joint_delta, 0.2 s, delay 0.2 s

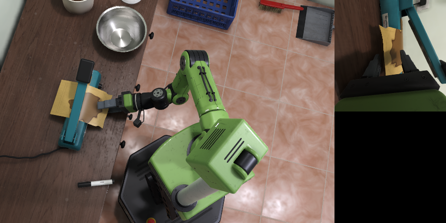R joints 23 101 11 102 -64 -12 -21, 393 193 42, 42 85 -31, 14 28 95, 54. Torso joints 331. Camera -45 465 1757, 17 -27 -95, -53 -84 14

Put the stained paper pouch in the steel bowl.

R499500500499501500503460
